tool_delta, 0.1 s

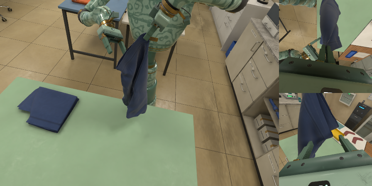R -34 460 652, 44 37 -82, -68 -46 -57, 85. L 81 348 623, -40 91 10, -23 0 -97, 4. Base. Camera 1756, 10 74 67, 99 -14 0

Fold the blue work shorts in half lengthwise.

R500500500 L500500499500500500496 B500500500
